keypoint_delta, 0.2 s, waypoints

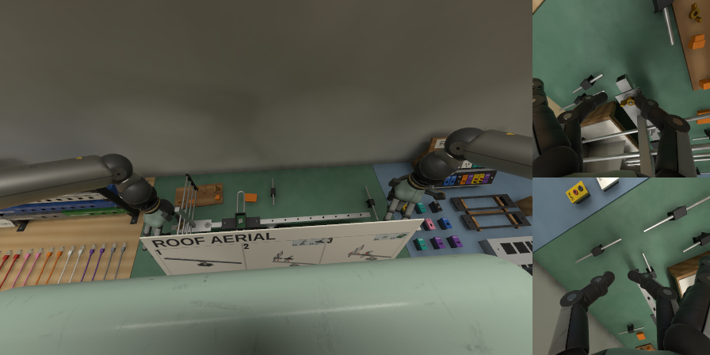R 451 660 297, 0 100 0, -32 0 -95, 18, tips 0 -19 145, 23 102 129, 0 17 147, -23 101 131. L -336 709 221, 8 99 -13, 49 8 87, 39, tips 0 29 145, 23 -102 129, 0 -28 147, -23 -102 129. Base. Camera 845, 0 85 52, 100 0 0

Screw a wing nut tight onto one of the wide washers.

R500500500502501505499501496t500500500i500500500m500500500r500503497 L507500497502500504497499496t500505501i500500500m500500500r500500500 B500500500
